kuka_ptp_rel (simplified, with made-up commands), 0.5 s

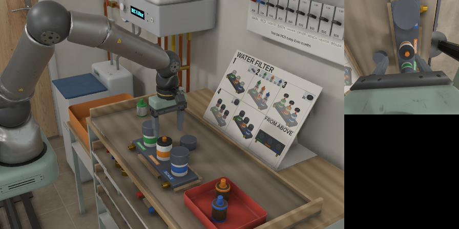R joints 73 37 62 110 -39 58 -83, 464 -210 128, 0 0 -100, -100 0 0, 74. Torso joints 523. Camera -64 -1145 752, 44 76 -47, 86 -50 0

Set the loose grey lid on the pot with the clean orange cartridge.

PTP_REL {A1 -16.14, A2 9.81, A3 -5.85, A4 -13.48, A5 -4.64, A6 3.75, A7 6.33}
GRIP(74.0)
